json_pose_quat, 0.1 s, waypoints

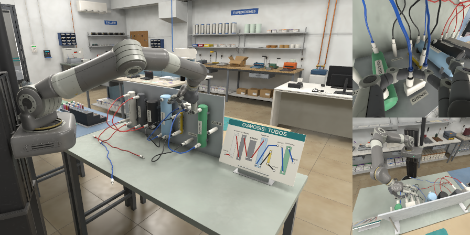R 728 174 290, 3 57 -82, -43 75 50, 6, tips 0 -17 158, 30 95 176, 0 12 160, -30 94 177. Base. Camera 224 -1013 670, 34 89 -31, 93 -36 -1
{"arm": {"position": [0.728, 0.174, 0.290], "rotation": [0.079, -0.205, 0.933, 0.286], "gripper": 0.006, "thumb": [0.000, -0.017, 0.158], "index": [0.030, 0.095, 0.176], "middle": [0.000, 0.012, 0.160], "ring": [-0.030, 0.094, 0.177]}, "base": [0.000, 0.000, 0.000]}

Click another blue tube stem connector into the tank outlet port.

{"arm": {"position": [0.737, 0.180, 0.291], "rotation": [0.080, -0.206, 0.932, 0.286], "gripper": 0.000, "thumb": [0.000, 0.005, 0.143], "middle": [0.000, -0.022, 0.133]}, "base": [0.000, 0.000, 0.001]}
